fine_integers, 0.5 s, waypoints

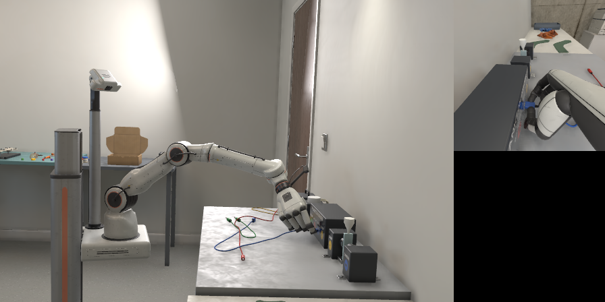R 758 -532 32, 54 -19 -82, -38 -92 -3, 0, tips 19 53 151, 25 84 158, 9 64 89, -15 61 80, -32 59 72. Base. Camera 15 -2087 507, 24 96 -11, 97 -24 3
75847,-53202,3161,28626,-5827,9033,14,1871,5260,15133,2540,8449,15758,890,6360,8893,-1467,6080,7967,-3154,5893,7245,0,0,0

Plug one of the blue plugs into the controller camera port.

76327,-52877,3097,28653,-5733,8924,0,2870,8088,13602,3249,5057,13435,887,6346,8928,-1499,6084,7950,-3062,5867,7290,26,0,5
